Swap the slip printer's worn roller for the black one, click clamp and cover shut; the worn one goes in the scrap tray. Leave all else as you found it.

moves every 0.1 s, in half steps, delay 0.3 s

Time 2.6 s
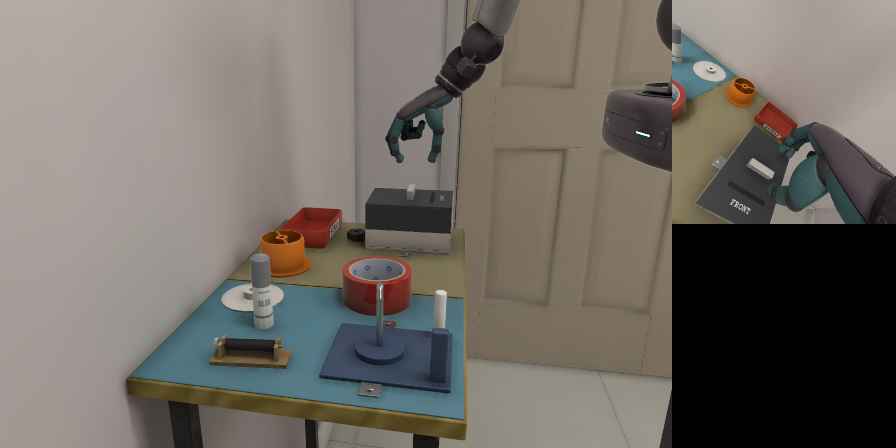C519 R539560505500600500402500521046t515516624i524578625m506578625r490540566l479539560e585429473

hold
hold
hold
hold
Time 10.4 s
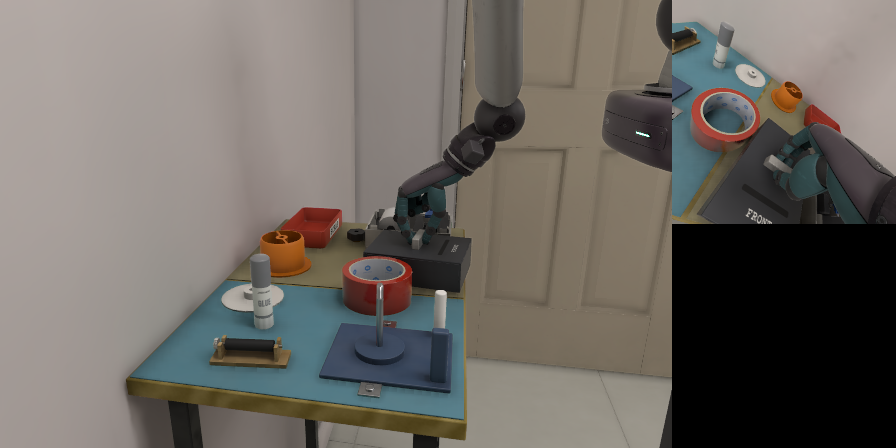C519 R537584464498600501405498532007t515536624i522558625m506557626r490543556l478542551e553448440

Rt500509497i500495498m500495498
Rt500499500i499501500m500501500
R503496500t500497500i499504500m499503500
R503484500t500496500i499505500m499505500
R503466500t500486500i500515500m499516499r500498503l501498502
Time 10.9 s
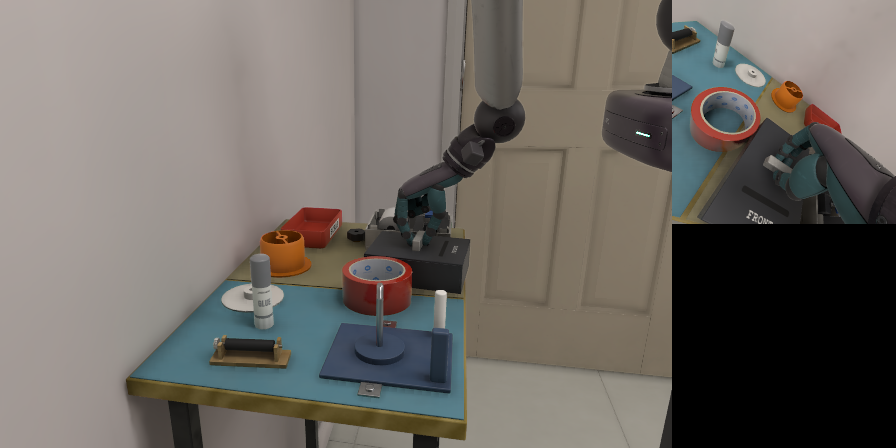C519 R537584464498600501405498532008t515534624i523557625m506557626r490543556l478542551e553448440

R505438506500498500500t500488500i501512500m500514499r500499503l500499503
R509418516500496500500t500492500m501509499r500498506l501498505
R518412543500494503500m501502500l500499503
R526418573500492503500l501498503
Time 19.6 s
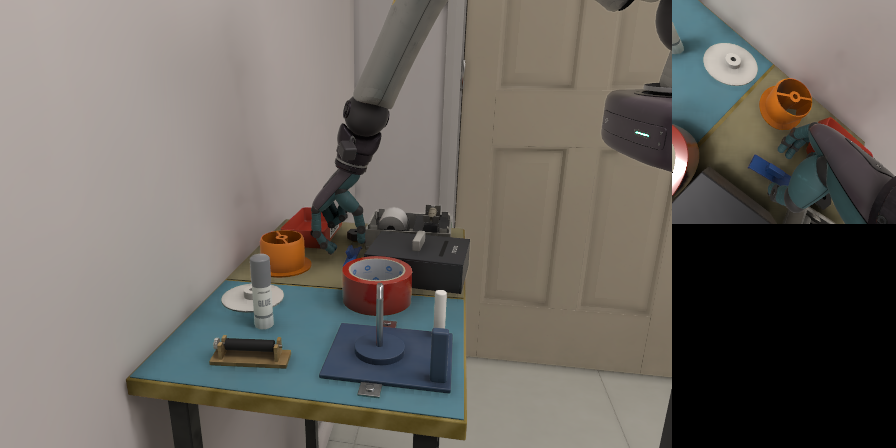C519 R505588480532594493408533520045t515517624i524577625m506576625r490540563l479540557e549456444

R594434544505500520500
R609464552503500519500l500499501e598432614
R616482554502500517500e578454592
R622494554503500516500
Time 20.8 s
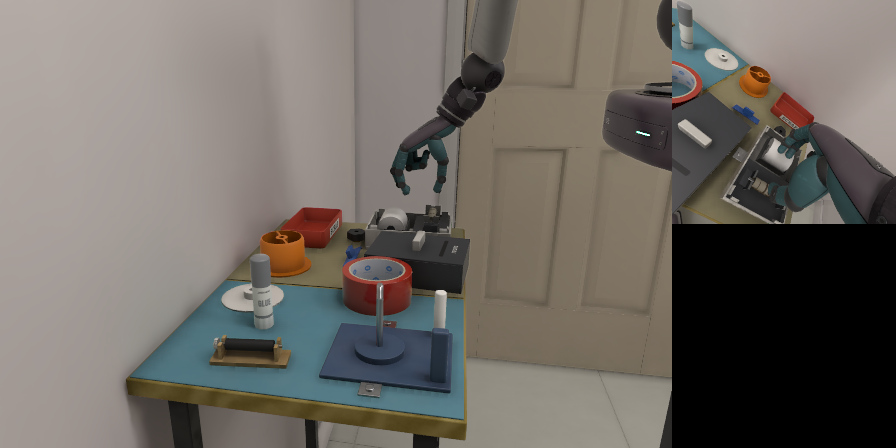C519 R546573500503600499402503522044t515517624i524576626m506576625r490540565l478539560e570438471

hold
hold
hold
hold
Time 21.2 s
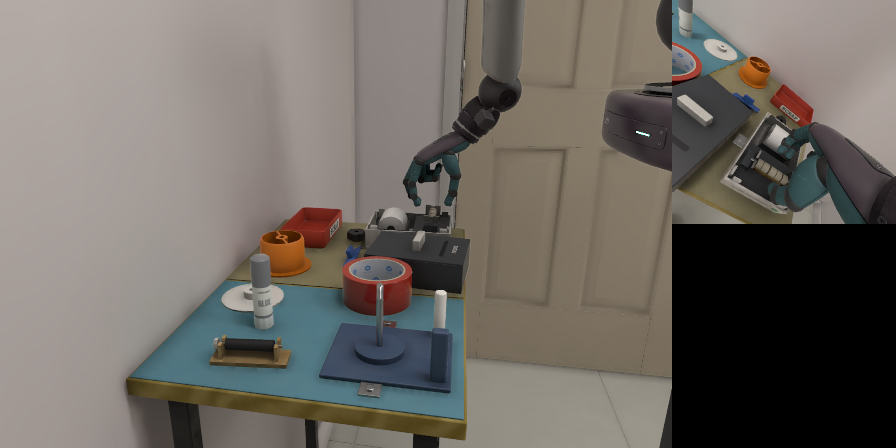C519 R549578502500600500402500522044t515517624i524576626m506576625r490540565l478539560e568443475

hold
R500500497
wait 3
R501512499t500502501i500496500m500497500
R501524499t500505501i500494500m500495500
R500532500i500493500m500495500
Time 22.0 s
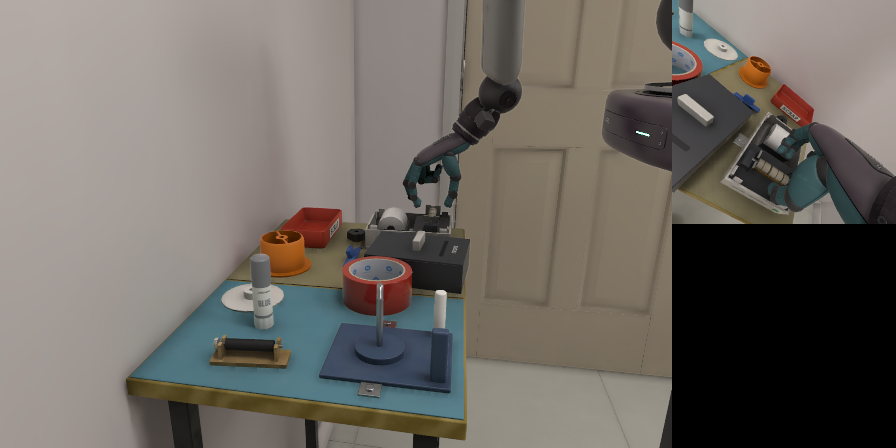C519 R549578502500600500402500522044t515517624i524576626m506576625r490540565l478539560e568443474

R501532501t500505500i500493500m500495500
R501524501t500505500i500493500m500495500
R503516500t500506500i500493500m500495500
Rt500505500i500493500m500495500
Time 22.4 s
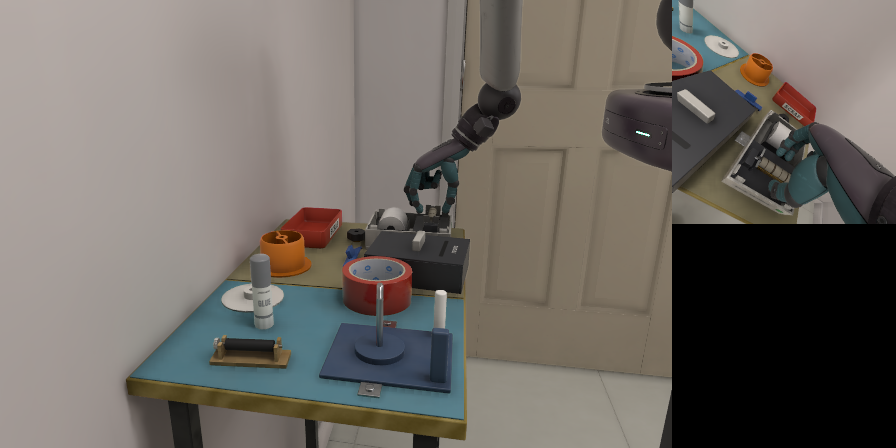C519 R549582502500600500402500522034t515521625i524569626m506572625r490540565l478539560e566446475

R501504499t500506500i500493500m500495500
Rt500506500i500493500m500495500
R501500499t500506500i500493500m500495500
Rt500506500i500498499m500495500
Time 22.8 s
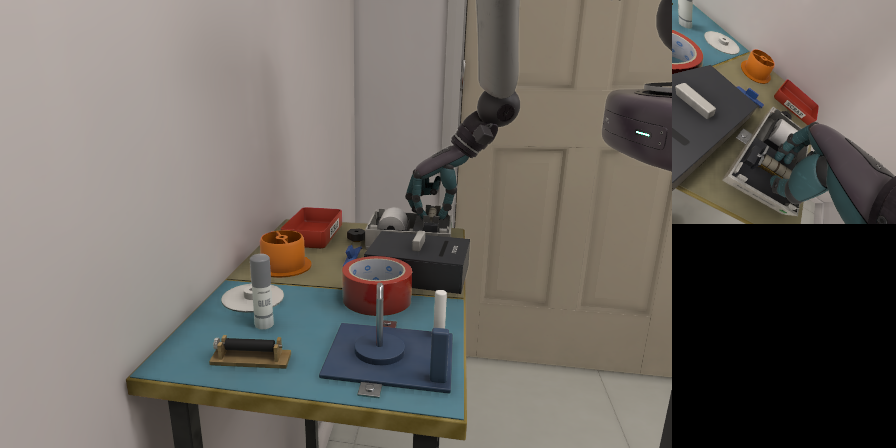C519 R549585502500600500402500522019t515528625i524560626m506565625r490540565l478539560e564449477

Rt500501500m500495500
Rt500501499m500495500
Rt500506498i499495498m500499499
Rt500512497i498492498m500497498r500500499l501500499
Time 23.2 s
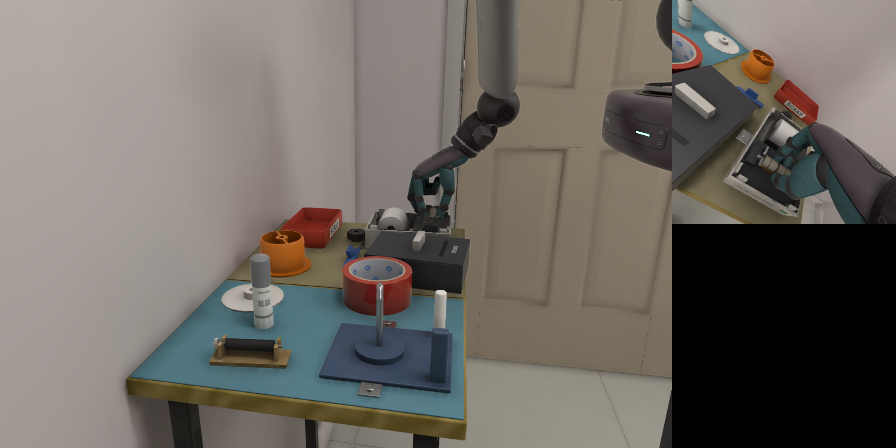C519 R549585502500600500402500522012t515531626i525559626m506559626r490540565l478539560e564449477

Rt501517495i498490497m500495497r500500497l501501497
Rt501518495i498489497m499493497
Rr500500497
R503490500r500500497l500500498
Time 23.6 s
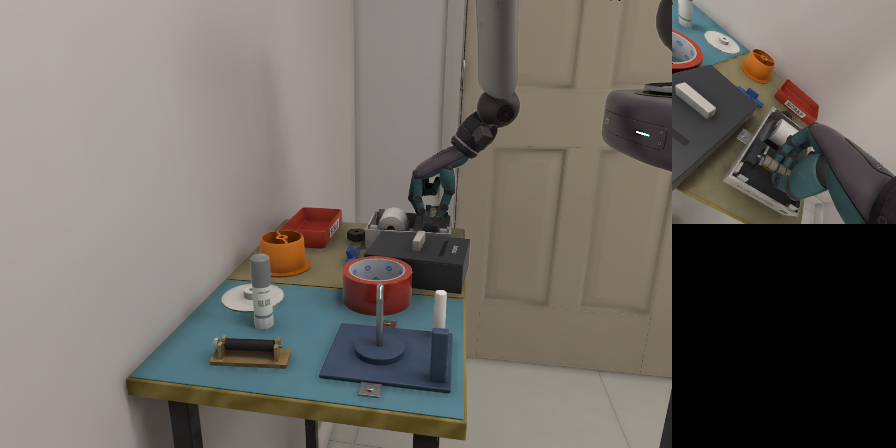C519 R549585502500600500402500522011t515533625i524558626m507559625r490540564l479539558e564450477

R503474500l500500498
R496448501500494500500r500500497l500501498
R486422502500484500500m500493497r500500497l501501498
R459410508500472500500
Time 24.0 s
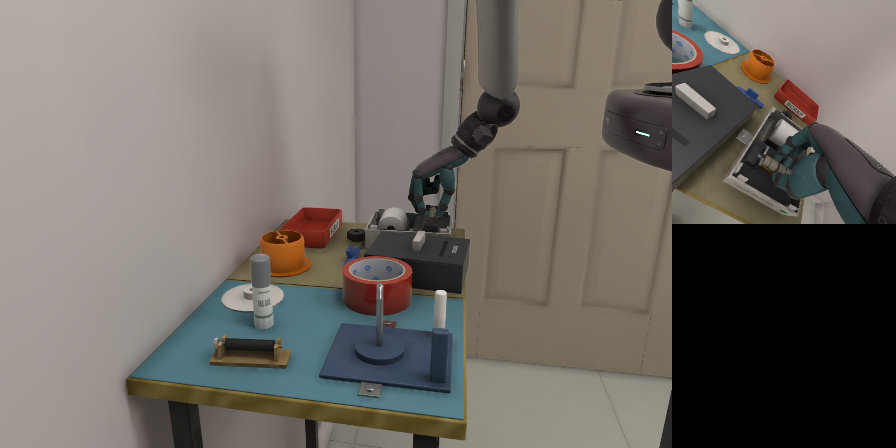C519 R549584502500600500402500522010t515533625i525558627m506558625r491540561l479540555e565448477

R426420516500458500500t503517494r499501498l500501498e535450476
R394444526500452500500
R372468532500452500500
R362486533500454500500r500501499l500500498
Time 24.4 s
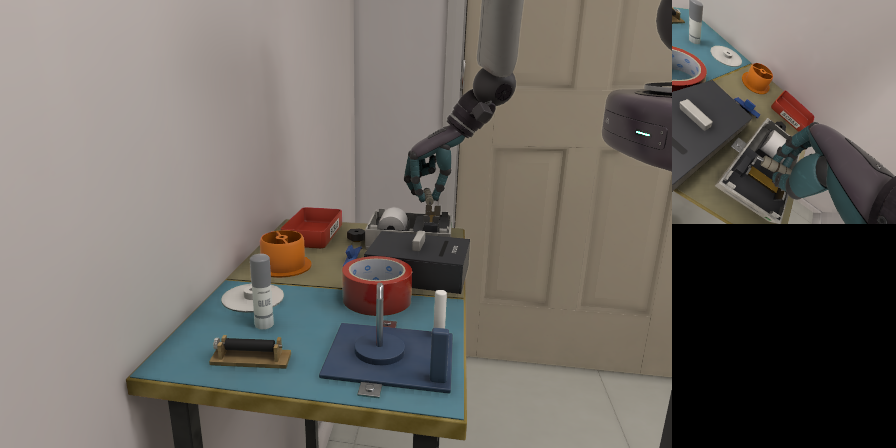C519 R544572503500600500401500510010t514533625i525557626m506559625r491540558l479541553e572438473

R360494533500456500500
R357496533500458500500
R358498534500458500500t503517495r500501499
R360508533501456501500
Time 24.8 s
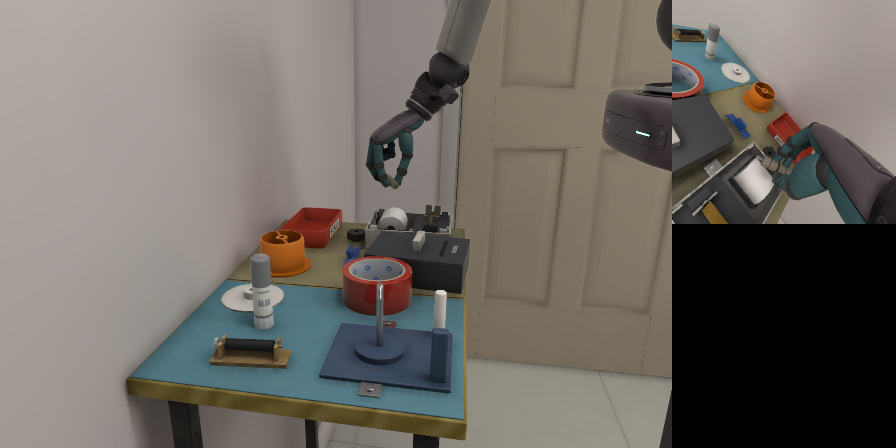C519 R523568508500600499401500485010t515533625i525557626m506559625r490542557l478541551e568442473

R365526530501450501500
R385550526501450501500
R414576518501454501500
R448584512501464501500
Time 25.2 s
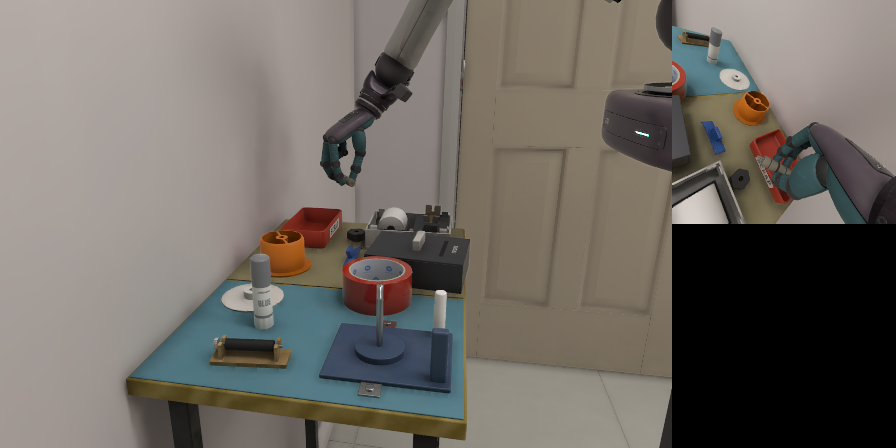C519 R503569513500600499406500465010t515533625i525557626m506559625r490542556l478541551e561452474

R474576504500474503500
R490554501500482503500
hold
R501512499
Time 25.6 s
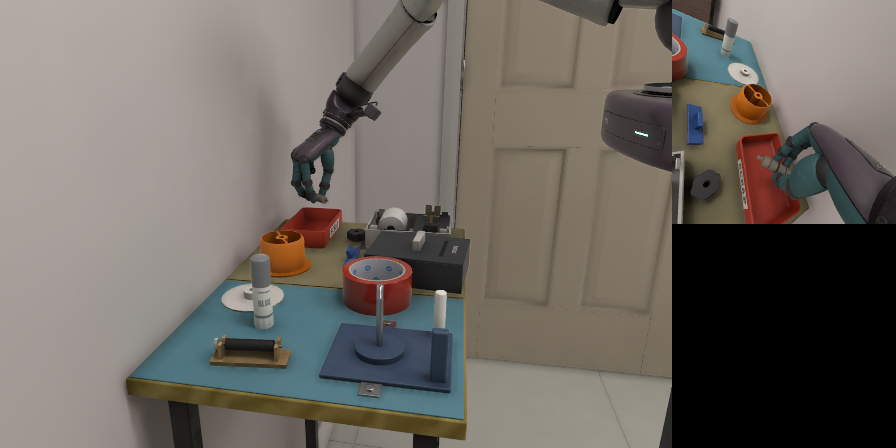C519 R490581516501600500418500442010t515533625i525557626m506559625r490542556l478541551e553476480

hold
hold
hold
R501514499500504500500
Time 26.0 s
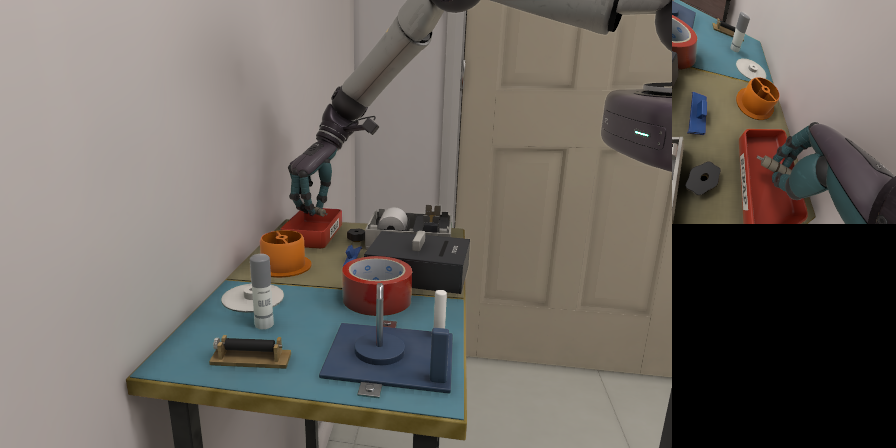C519 R489585516500600500421500439010t515533625i525557626m506559625r490542556l478541551e553480482

R501528499501508499500
R501546499
R501552499500506500500
R501548499
R503536500t504517495i497489496r500501500
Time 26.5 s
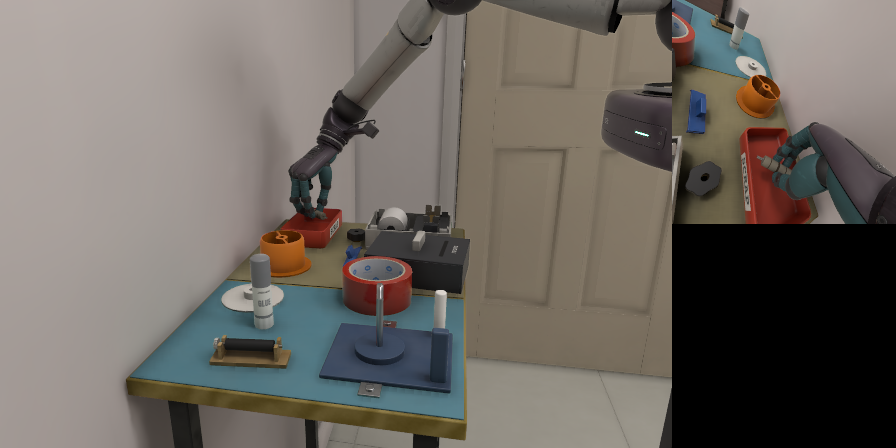C519 R489589516500600500419500441010t515533625i525557626m506559625r490542556l478541551e552482482

R501520499
hold
hold
hold
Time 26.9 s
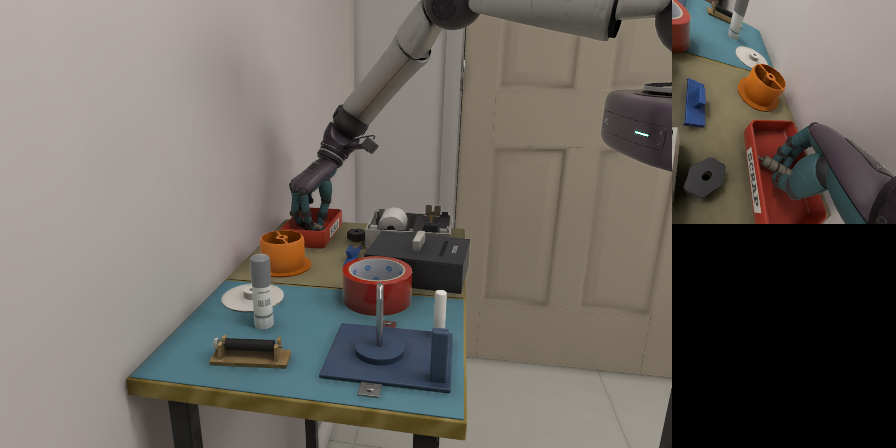C519 R489595516500600500418500442010t515533625i524557626m506558625r490543556l478541551e552488483

hold
Rt502509498i499494498m500496498
R503494500t499500500i500499500m500499500
R503488500t500498500i500502500m500502500
R503478500t500496500i500505500m500505500
R503466497t501491499i501513499m500511500r500499502l500499501
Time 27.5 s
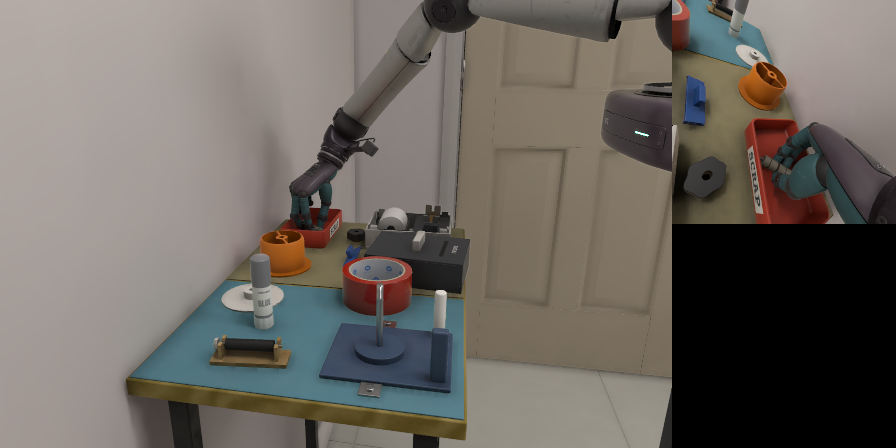C519 R489596516500600500418500442011t515532625i525557626m506558625r490543556l478541551e552488483

R503454497t500484499i499520499m500517500r500500504l500499503e504462496
R500428497500496500500t500489499i499515499r500499504l501498506
R500404497500492500500m500508500r500497504l500500504
R500380492500486500500r500497504l500499503
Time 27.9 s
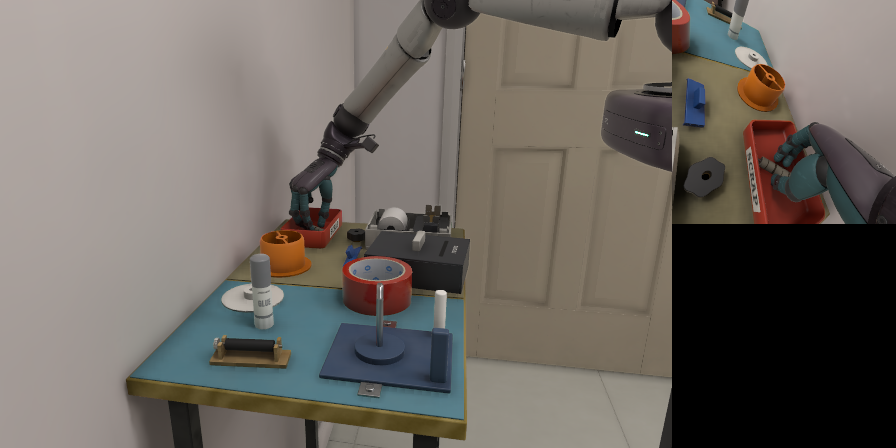C519 R489593516500600500418500442025t515525625i525565626m506566625r490543557l478541551e552485482

R501370477500482500500r500499504l500500502
R497380446500478500500i500499500r500501504
R492402413500474500500t500501500r500500502l501500502
R487436385501474499500r500500502e496434436
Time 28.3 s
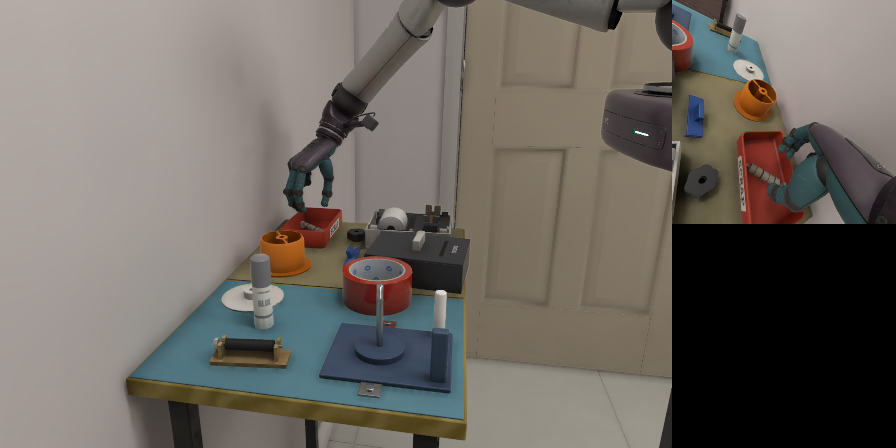C519 R489578516500600500421500438045t515517624i524577625m506577625r490540562l478540556e553473479

R485464368501474499500l500500502
R484484358499476499500
R483494353499478499500l500500501
R485498352499478499500
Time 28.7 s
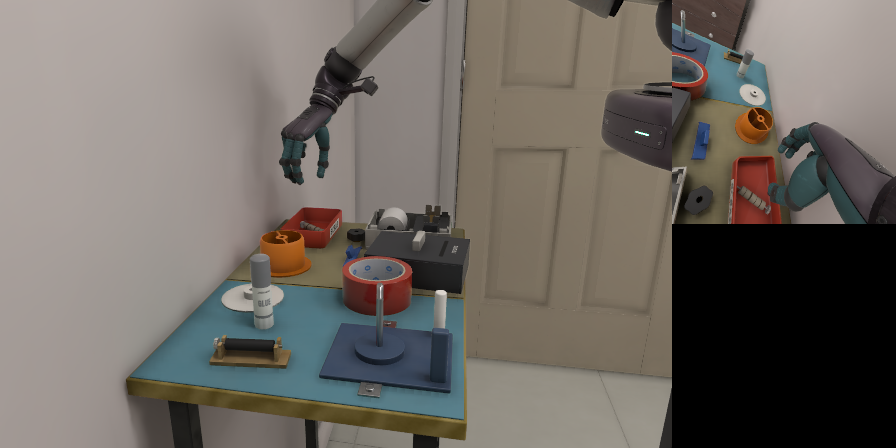C519 R487564503500600500430500429044t515517624i524576625m506577625r490540566l479539558e553462470

R485498352500478500500
R485500352500478500500
R483498353499478501500e493484436
R483498353500480500500e495488437
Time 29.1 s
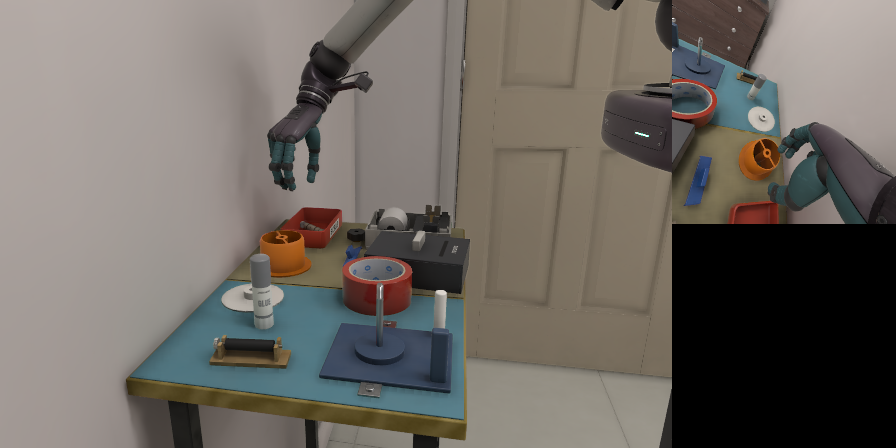C519 R484563481501600500439501421044t515517624i524576625m506577625r490540566l478539559e551457459

R484498355500480500500
R484498355500478500500
R484498355500478500500
R484500355499478501500
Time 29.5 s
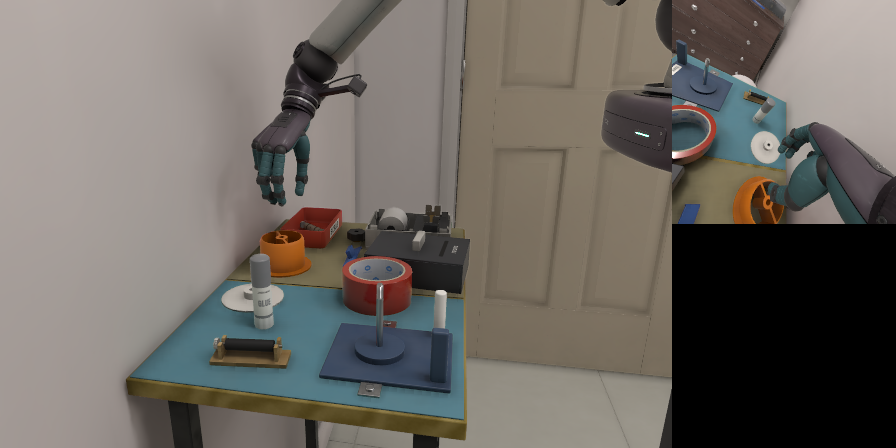C519 R481563461500600500448500415044t515517624i524576625m506577625r490540566l479539560e550455451

R483500353499480501500
R484498355499478501500
R484500355500478500500
R486508356500476500500e487530438
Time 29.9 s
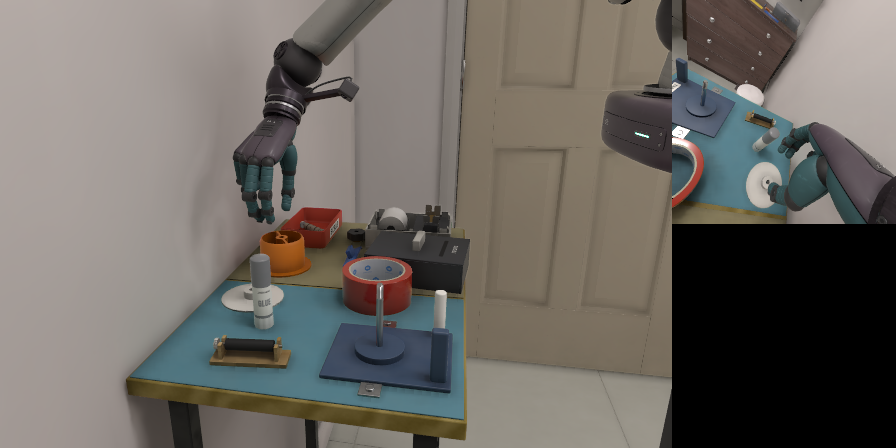C519 R478563435500600500459501409044t515517624i524576625m506577625r490540566l479539560e549455438

R486522362500472500500
R487554382500472500500
R490584409499476501500
R496606445499480501500
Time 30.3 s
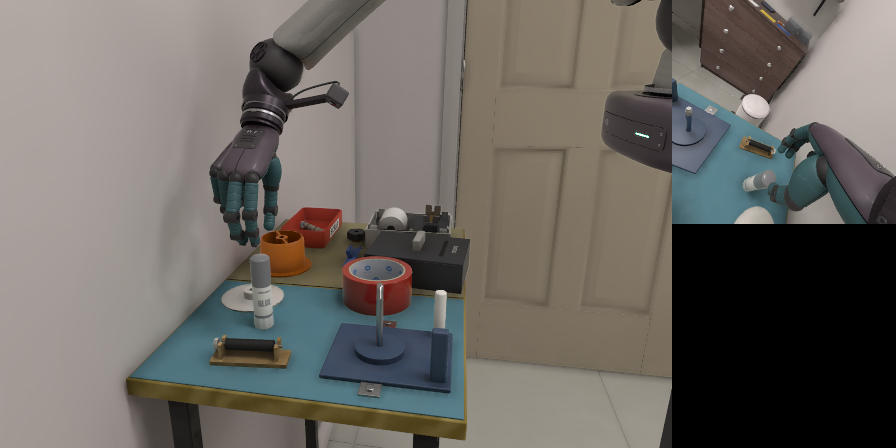C519 R475564412500600500471501404044t515517624i524576625m506577625r490540566l479539560e548458427

R500610473499482501500
R502594490499486501500
R503572497500488500500
R503542500
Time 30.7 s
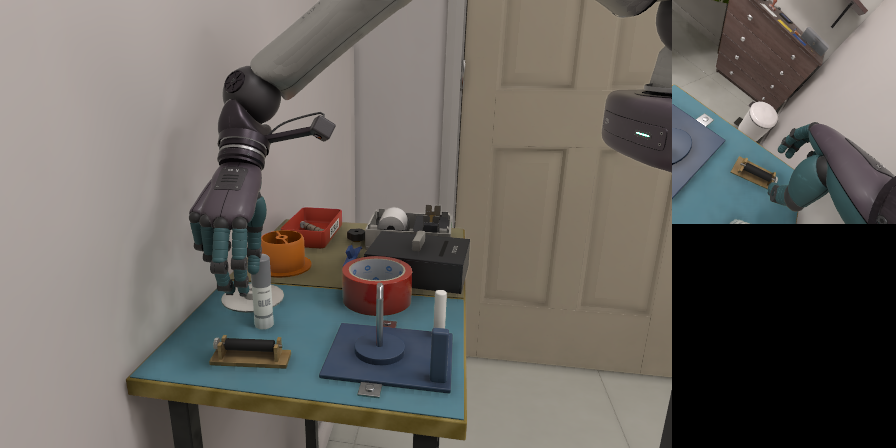C519 R473576398500600500483501401044t515517624i524576625m506577626r490540566l479539560e543472423

hold
hold
hold
hold
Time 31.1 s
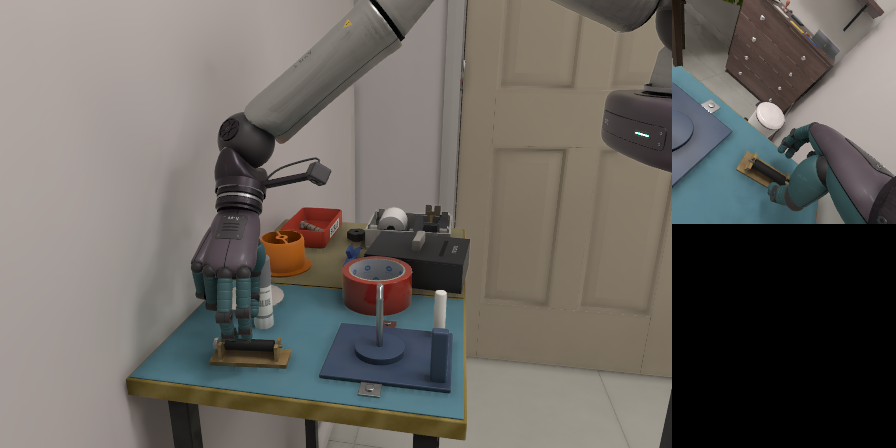C519 R473588397501600500489501401044t515517624i524576625m506577626r490540566l479539560e541481423

hold
hold
R504498504
hold
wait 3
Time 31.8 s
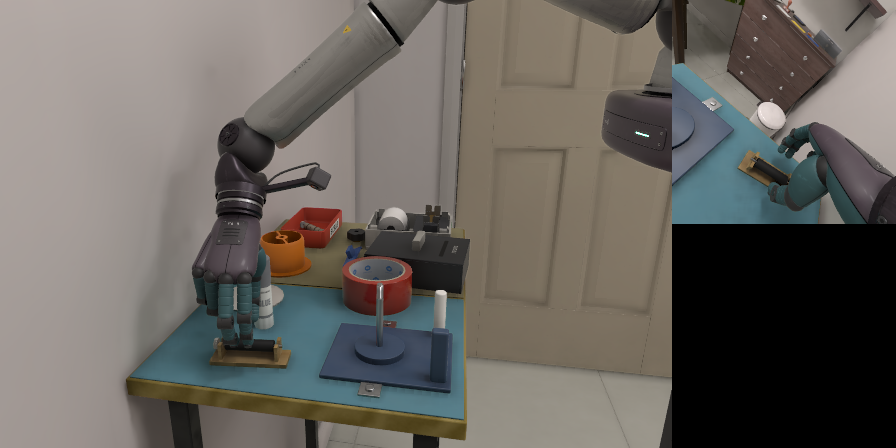C519 R473588398500600501490501401044t515517624i524576625m506577626r490540566l479539560e541481423

R503510503t500505500i500495500m500495500
R504522502499500501500
R504532502i500495500m500495500
R504530502t500504500i500495500m500495500
R503524503i500495500m500495500
R501514501t500503500i500495500m500494500
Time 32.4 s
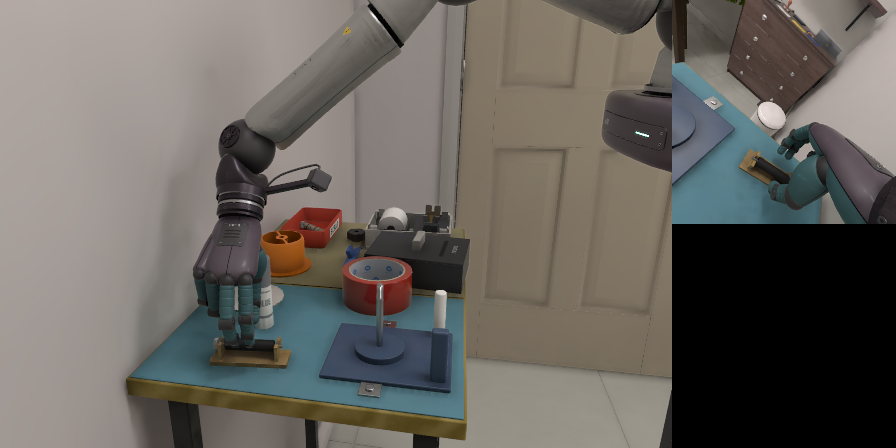C519 R473590398500600500490500401036t515521624i524572625m506572626r490540566l479539560e540483423

Rt500503500i500495500m500494500
Rt500504500i500495500m500494500
R504500502t500504500i500495500m500494500
Rt500504500i500495500m500494500
